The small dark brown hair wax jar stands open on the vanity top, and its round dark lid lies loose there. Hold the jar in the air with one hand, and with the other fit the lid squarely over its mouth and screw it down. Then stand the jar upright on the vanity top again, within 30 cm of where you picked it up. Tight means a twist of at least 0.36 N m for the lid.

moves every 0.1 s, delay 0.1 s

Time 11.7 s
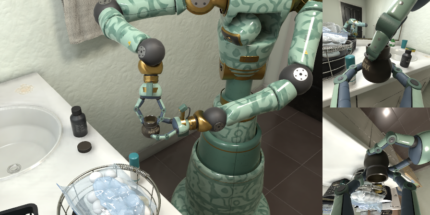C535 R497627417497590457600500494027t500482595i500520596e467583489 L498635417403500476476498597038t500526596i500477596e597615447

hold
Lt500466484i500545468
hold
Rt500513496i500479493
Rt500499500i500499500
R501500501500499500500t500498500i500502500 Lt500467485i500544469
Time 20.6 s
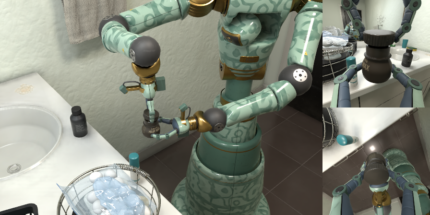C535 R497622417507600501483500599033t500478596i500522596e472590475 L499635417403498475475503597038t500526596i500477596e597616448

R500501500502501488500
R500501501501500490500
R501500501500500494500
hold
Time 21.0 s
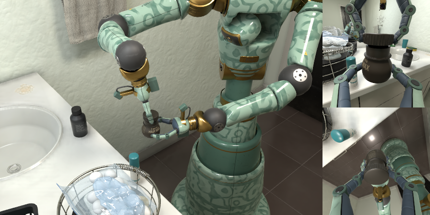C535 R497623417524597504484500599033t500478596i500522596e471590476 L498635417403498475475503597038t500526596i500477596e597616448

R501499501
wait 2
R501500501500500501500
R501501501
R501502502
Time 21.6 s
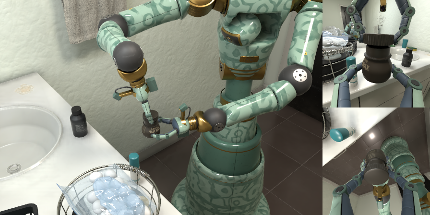C535 R497623417525597504484501599033t500478596i500522596e471590476 L498635417403498475475503597038t500526596i500477596e597616448

R501503502
R501504501
R501504501
hold
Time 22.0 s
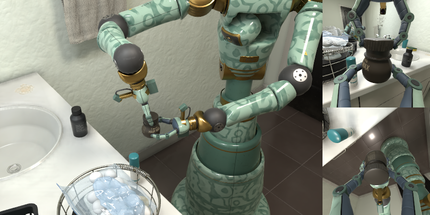C535 R497625417525597504484501599033t500478596i500522596e471590477 L498635417403498475475503597038t500526596i500477596e597616448

R501500501499500501500
hold
R501499502500500500500
hold
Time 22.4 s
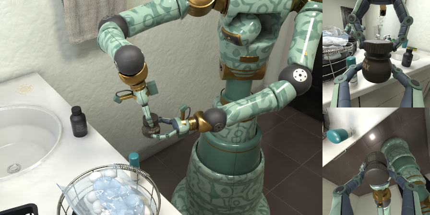C535 R497625417524597503484501599033t500478596i500522596e471590477 L499635417403498475475503597038t500526596i500477596e597616448

hold
Rt500509498i500486496
R501499501500499500500t500503499i500495499
Rt500499500i500501500
R502500501500499501500t500497500i500503500
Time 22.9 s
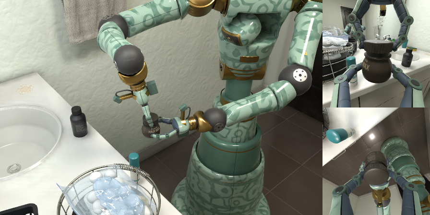C535 R497625417525597503483501599035t500477596i500522596e471590477 L498635417403498475475503597038t500526596i500477596e597616448

R502499501499499504500t500495500i500505500
R502498501498499508500t500492500i500508500
R502497502498499511500t500494500
R502497502498499513500t500497500i500504500
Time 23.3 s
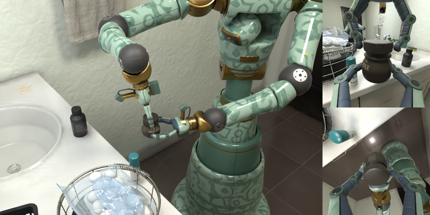C535 R497625417516599502482501598047t500470596i500528597e471590476 L498635417403498475475503597038t500526596i500477596e597616448

R502498502498499512500
R502498501498499510500
hold
hold
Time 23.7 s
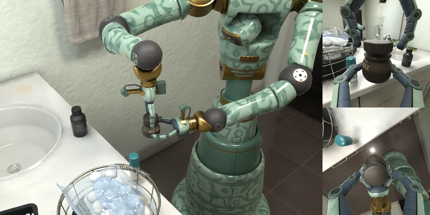C535 R497625417500600500480500598051t500469596i500530597e472591475 L499635417403498475475503597038t500526596i500477596e597616448

hold
R502499501t500513500i500488500
R503500501500499500500
Rt500507500i500493500
Rt500509497i500484496
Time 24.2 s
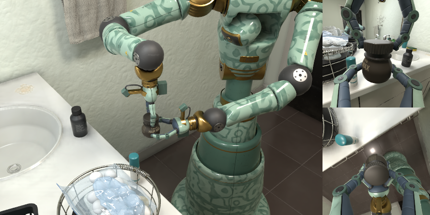C535 R498625417500600500479500598035t500477597i500524597e472591474 L498635417403498475475503597038t500526596i500477596e597616448

R501499502500499501500t500524490i500465483
R501499502500501501500t500535478i500455464
R501499501500515500500t500536477i500456462
R501499501500531500500t500537475i500455460
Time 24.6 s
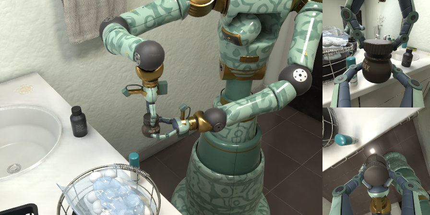C535 R498625417500600500488500599032t500479595i500521596e472591474 L498635417403498475475503597038t500526596i500477596e597616448

R501499501500543500500t500536476
R501499501500550500500
R501499501500553500500
R501499502500554500500
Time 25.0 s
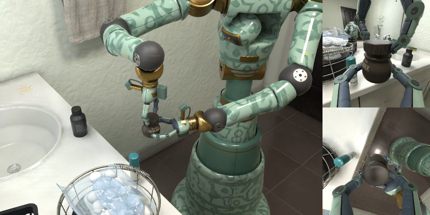C535 R498625417500600500555500583031t500479595i500522596e472592474 L499635417403498475475503597038t500526596i500477596e597616448

R501499502500554500500
R502499501500554500500
R502499501500554500500
R501499501500554500500
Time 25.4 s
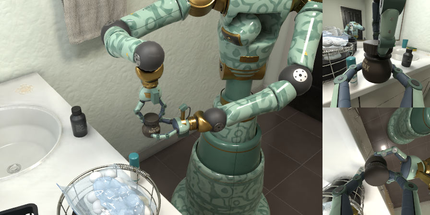C535 R498625417500600500596500528031t500479595i500522596e473593474 L499635417403498475475503597038t500526596i500477596e597616448

R501499501500554500500
R501499501500554500500 L501498502
R501499501500554500500
R501499501500554500500e501502499
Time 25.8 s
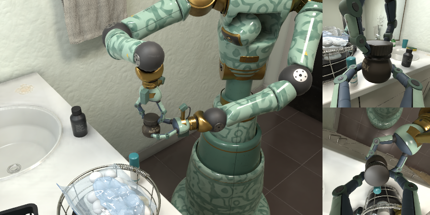C535 R498625417500600500581500441031t500479595i500522596e474596474 L499634417403498475475503597038t500526596i500477596e597616448

R501499501500554500500e498495500
R501499501500554500500
R501499501500554500500
R501500501500554500500
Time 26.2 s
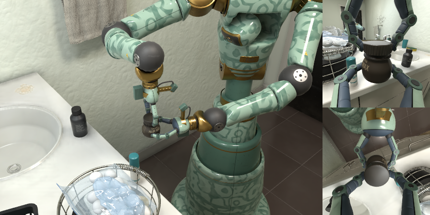C535 R498626417501600500514500401031t500479595i500522596e473595474 L499634417403498475475503597038t500526596i500477596e597616448

R501500502500554500500
R501499502500554500500e499497500
R501499501500554500500
R501499501500554500500t500535478i500455459
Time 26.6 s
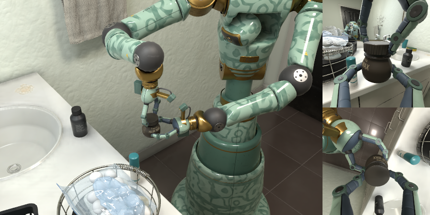C535 R498626417500600500446500416031t500480595i500522596e473595474 L499634417403498475475503597038t500526596i500477596e597616448

R501499501500554500500
R501499501500553500500e501501499
R501500501500549500500e498495500
R501499502500544500500
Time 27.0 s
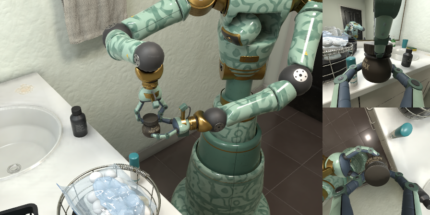C535 R498626417500600499401500487031t500480595i500522596e473595474 L499634417403498475475503597038t500526596i500477596e597616448

R501499502500536500500
R501499501500527500500 Li500545468
R501499501500516500500
Li500547463
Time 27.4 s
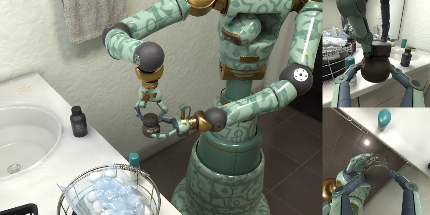C535 R498626417500600499403500525032t500480595i500522596e473595474 L499634417403498477477503597038t500523594i500474598e598615447

hold
hold
R501500502500484500500 Lt500484496i500532487
R501500502500468500500 Lt500499500i500499500
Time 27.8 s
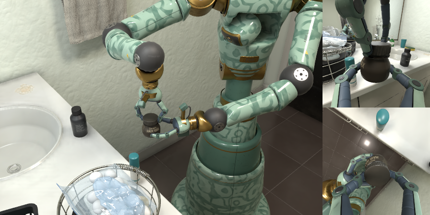C535 R498626417500600499403500523032t500480595i500522596e473595474 L499634418403498477477503597038t500523594i500475598e598615447

R501499501500476500500 Lt500502500i500497500
Lt500503500i500495500
R500499501 L504499502t500509501i500490499
R497499501 L508499503t500516501i500486498
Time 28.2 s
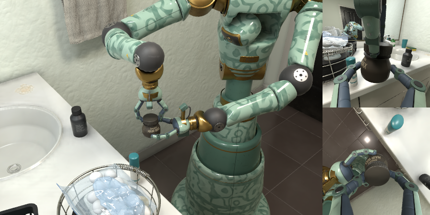C535 R498626417500600500400500495031t500480595i500522596e473595474 L499634417403498476475503597048t500528594i500470598e598616448

R489500499 L517499505t500513502i500489499
R481503497500501500500 L526499508t500507501i500494499
R471509496500503500500 L532500510
R462514495500505500500 L534500510
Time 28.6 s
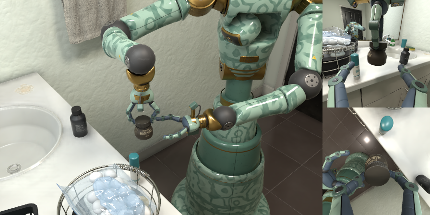C535 R489628416501600500400501497031t500480595i500522596e472594476 L509635420403498475475503597070t500541596i500460597e609621449

R456518496500507500500 L529499508
R455520497500508501500 L521499506
R455522500500508501500 L511499504
R458523503500508500500
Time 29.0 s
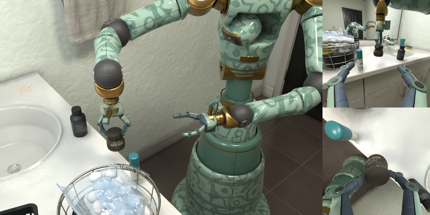C535 R472636414500600500400500507031t500480595i500522596e472594477 L518635422403498475475503597070t500541596i500460597e618624451

R465521504500507500500 L501499502
R474519503499506501500
R486517503 L502499501
R496515502500501500500
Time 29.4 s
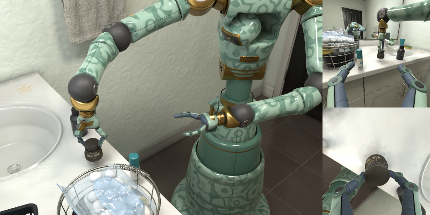C535 R458646415500600500401500517031t500480595i500522596e473596477 L518635422403498475475503597070t500541596i500460597e619624452

R500510501
R501506501
hold
R502500502
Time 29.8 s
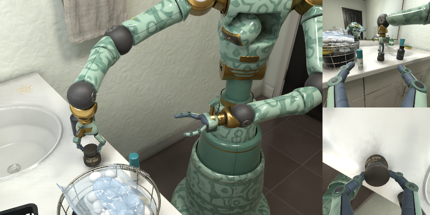C535 R457650415500600500402500517031t500480595i500522596e474598476 L518635422403498475475503597070t500541596i500460597e619624452

hold
hold
Rt500528486i500460473
R501500502500499500500t500511497i500483495
Rt500499500i500501500
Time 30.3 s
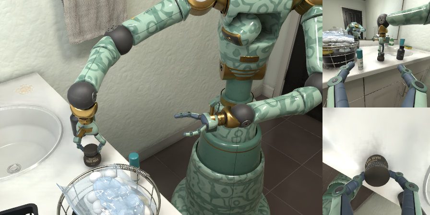C535 R457650415500600500401500517032t500480595i500522596e474598476 L518635422403498475475503597070t500541596i500460597e619624452

R501499502500499500500t500497500i500503500
R501498502t500495500i500504500
R501495501t500488501i500511501
R502482501t500488501
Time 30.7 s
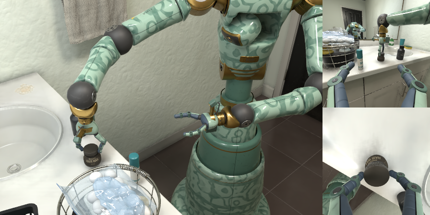C535 R457650415500600500401500516040t500475595i500526596e474598476 L518635422403498475475503597070t500541596i500460597e619624452

R502469501t500492501i500507501
R501459502t500498500
R501455501
R501464501
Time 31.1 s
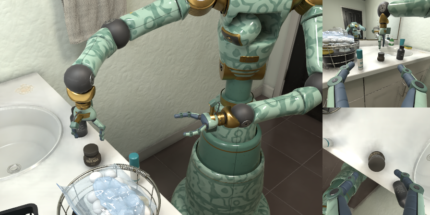C535 R457634415500600499401500516058t500466596i500534597e471592477 L518635422403498475475503597070t500541596i500460597e619624452

R501477502e498491498
R501488502e499494498
hold
hold
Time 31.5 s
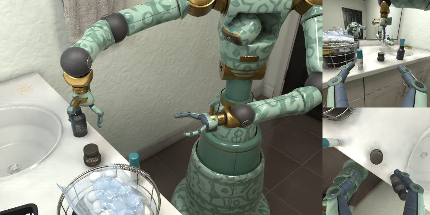C535 R457627415500600500401500516057t500466596i500534597e471589477 L518635422403498475475503597070t500541596i500460597e619624452

hold
hold
hold
hold
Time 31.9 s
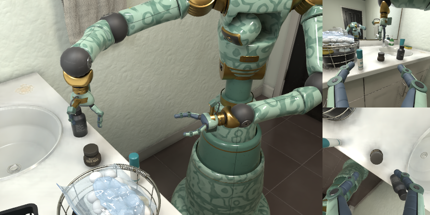C535 R457628415500600500401500516057t500466596i500534597e471589477 L518635422403498475475503597070t500541596i500460597e619624452

hold
hold
hold
hold
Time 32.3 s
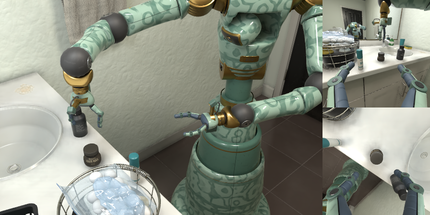C535 R457628415500600500401500516057t500466596i500534597e471589477 L518635422403498475475503597070t500541596i500460597e619624452

done
